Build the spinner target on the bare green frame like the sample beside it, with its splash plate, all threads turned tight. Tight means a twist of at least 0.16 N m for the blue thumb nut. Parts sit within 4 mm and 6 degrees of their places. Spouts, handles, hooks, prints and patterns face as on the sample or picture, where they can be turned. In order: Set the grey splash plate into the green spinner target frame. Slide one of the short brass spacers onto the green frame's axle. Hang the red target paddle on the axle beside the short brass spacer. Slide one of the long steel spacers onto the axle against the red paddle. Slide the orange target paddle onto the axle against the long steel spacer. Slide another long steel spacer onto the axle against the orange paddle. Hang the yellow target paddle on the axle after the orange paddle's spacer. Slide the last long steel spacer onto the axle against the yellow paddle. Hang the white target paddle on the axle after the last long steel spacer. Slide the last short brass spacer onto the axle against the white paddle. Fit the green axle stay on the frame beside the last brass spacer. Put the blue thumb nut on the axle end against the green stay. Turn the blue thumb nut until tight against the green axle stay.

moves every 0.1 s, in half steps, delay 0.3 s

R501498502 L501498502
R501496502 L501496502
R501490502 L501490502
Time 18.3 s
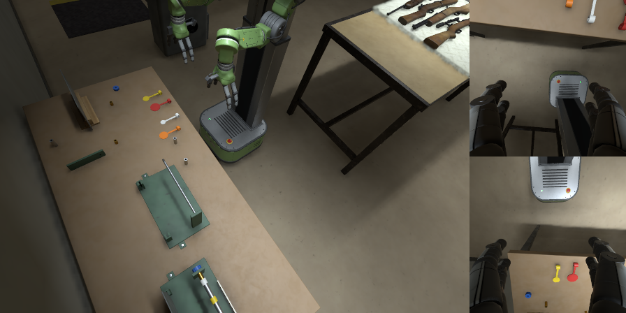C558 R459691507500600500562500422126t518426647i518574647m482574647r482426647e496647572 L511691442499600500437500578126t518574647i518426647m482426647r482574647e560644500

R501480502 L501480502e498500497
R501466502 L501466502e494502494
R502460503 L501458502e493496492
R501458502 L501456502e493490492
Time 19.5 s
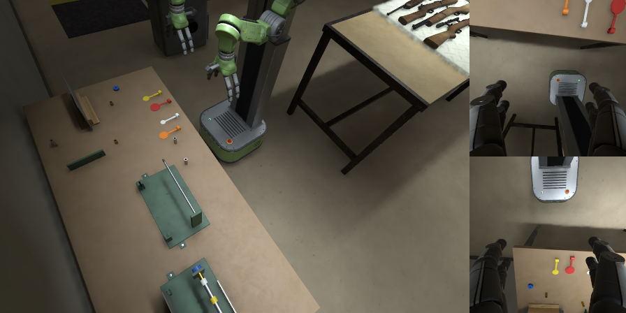C558 R459680507500600500562500422126t518426647i518574647m482574647r482426647e495639572 L511680442500600500437500578126t518574647i518426647m482426647r482574647e558643498

R504498502
R505498504 L502498503
hold
hold
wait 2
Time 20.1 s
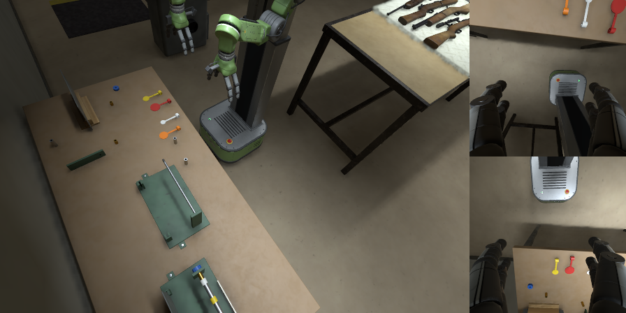C558 R459680507500600500562500422126t518426647i518574647m482574647r482426647e495639572 L511680443500600500437500578126t518574647i518426647m482426647r482574647e558643498

B504504500
B511509500
B519517500
B526523500
B533529500
B540534500
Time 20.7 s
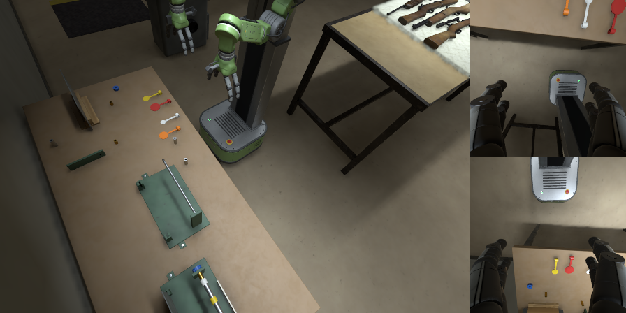C558 R459679505500600499562500422126t518426647i518574647m482574647r482426647e494639567 L510679441499600499437500578126t518574647i518426647m482426647r482574647e557643493

B545538499
B549542499
B552545499
B554547500
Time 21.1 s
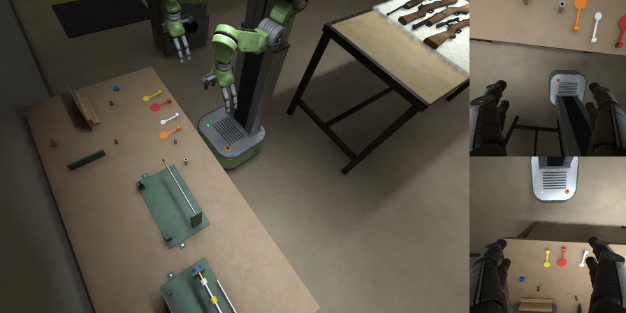C558 R456680486500600500562500422126t518426647i518574647m482574647r482426647e491639547 L507679421500600500437500578126t518574647i518426647m482426647r482574647e553643473

B555547500
B554547500
B554547500
B552545499
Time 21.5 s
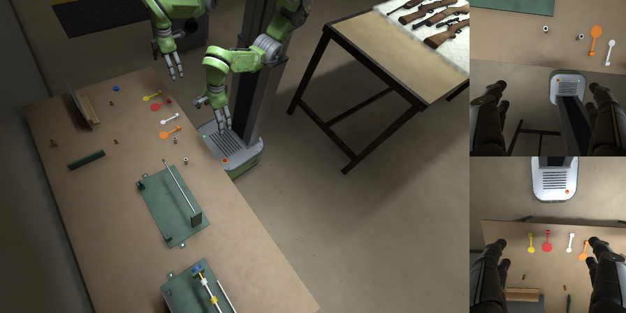C558 R450680458500600500562500422126t518426647i518574647m482574647r482426647e485639519 L501679393500600500438500578126t518574647i518426647m482426647r482574647e548643445

B549542499
B544538500
L501496506 B539534500
B533529500
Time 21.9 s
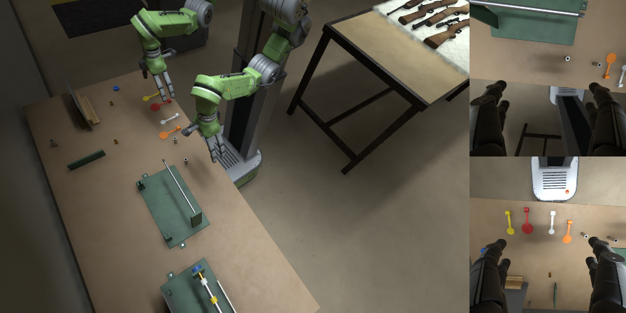C558 R444680429500600500562500422126t518426647i518574647m482574647r482426647e480639491 L496680364500600500438500578126t518574647i518426647m482426647r482574647e543643417

B526523500
B519516500
B511510500
hold
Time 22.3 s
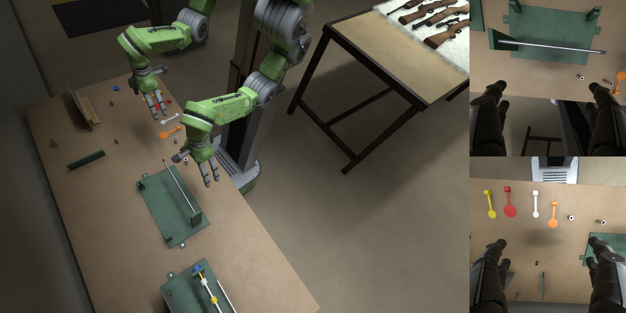C558 R441680409500600500562500422126t518426647i518574647m482574647r482426647e477639473 L492680344500600500438499578126t518574647i518426647m482426647r482574647e539642399

R500498507
hold
hold
hold
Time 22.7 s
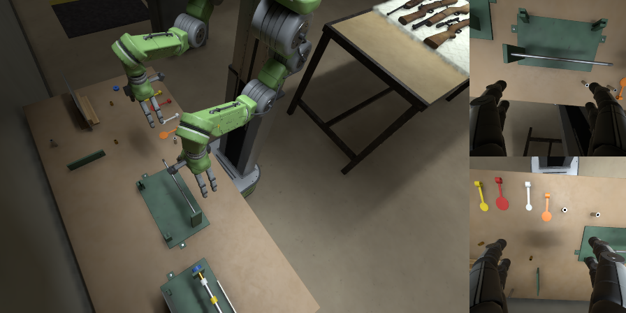C558 R440680404500600500562500422126t518426647i518574647m482574647r482426647e476639469 L491680339500600500438500578126t518574647i518426647m482426647r482574647e539642395

hold
hold
hold
hold
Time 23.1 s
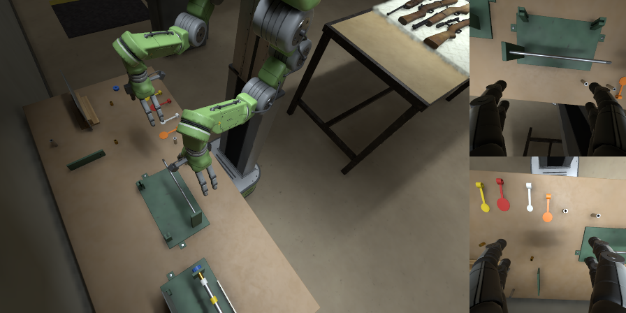C558 R440680405500600500562500422126t518426647i518574647m482574647r482426647e476639469 L491679340500600500438500578126t518574647i518426647m482426647r482574647e539642395

hold
hold
hold
hold
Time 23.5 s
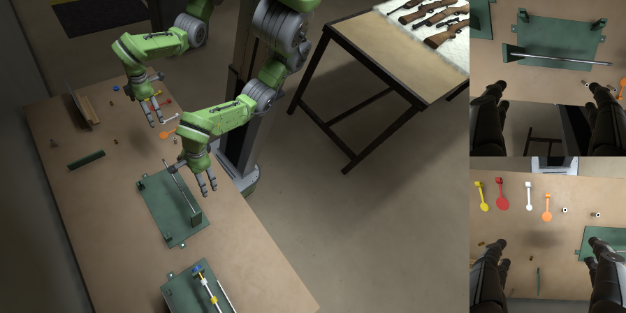C558 R440680404500600500562500422126t518426647i518574647m482574647r482426647e476639469 L491680339500600500438500578126t518574647i518426647m482426647r482574647e539642395

hold
hold
hold
hold
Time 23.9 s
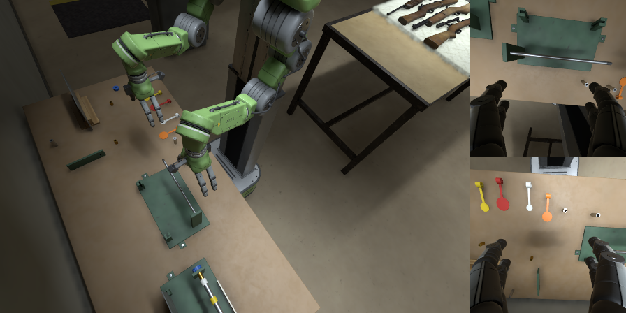C558 R440680405500600500562500422126t518426647i518574647m482574647r482426647e476639469 L491679340500600500438500578126t518574647i518426647m482426647r482574647e539642395

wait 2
R497496502500502500500t500501500i500499500m500499500r500501500 L498492497499498503500
R492494502501504502500t500507500i500494500m500494500r500506500 L497486490499496505500
R486494504502508503500t500512500i500488500m500488500r500512500e499488498 L493476481499494510500e496486493
R481496507501512506500t500511500i500489500m500489500r500511500e499488498 L489470474497492514500e495480491
